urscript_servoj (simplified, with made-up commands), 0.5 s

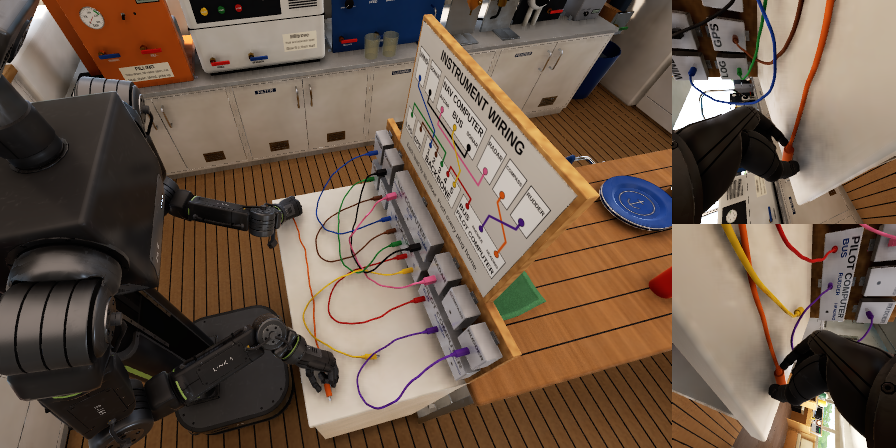R joints -21 11 -19 109 -50 -66 20, 355 -268 810, 0 -69 -72, 100 0 0, 12, tips 12 22 105, 12 57 105, 5 37 63, -8 34 56, -18 33 50. L joints -16 12 -23 105 -50 -77 27, 356 270 810, -11 69 -72, -99 -15 0, 13, tips 11 -21 105, 12 -57 105, 5 -36 62, -8 -34 56, -17 -33 50. Torso joints 832. Base. Camera 353 -406 1661, 13 56 -82, 97 -24 -1
right: servoj([-0.3596, 0.1902, -0.3288, 1.8942, -0.8698, -1.1515, 0.3449])
right: rq_move(216)
right: set_thumb([0.012, 0.022, 0.105])
right: set_index([0.012, 0.057, 0.105])
right: set_middle([0.005, 0.037, 0.063])
right: set_ring([-0.008, 0.034, 0.056])
right: set_little([-0.018, 0.033, 0.050])
left: servoj([-0.2723, 0.2135, -0.4025, 1.8395, -0.8756, -1.3425, 0.4787])
left: rq_move(214)
left: set_thumb([0.011, -0.021, 0.105])
left: set_index([0.012, -0.057, 0.105])
left: set_middle([0.005, -0.036, 0.062])
left: set_ring([-0.008, -0.034, 0.056])
left: set_little([-0.017, -0.033, 0.050])
set_torso([0.832])
set_base([0.000, 0.000, 0.0000])

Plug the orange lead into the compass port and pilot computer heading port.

right: rq_move(254)
right: set_thumb([0.013, 0.031, 0.105])
right: set_index([0.013, 0.051, 0.105])
left: servoj([-0.2729, 0.2148, -0.4017, 1.8384, -0.8715, -1.3406, 0.4778])
left: rq_move(255)
left: set_thumb([0.013, -0.031, 0.104])
left: set_index([0.013, -0.047, 0.105])
left: set_middle([0.005, -0.037, 0.062])
left: set_little([-0.018, -0.033, 0.049])
set_base([0.000, 0.000, -0.0007])
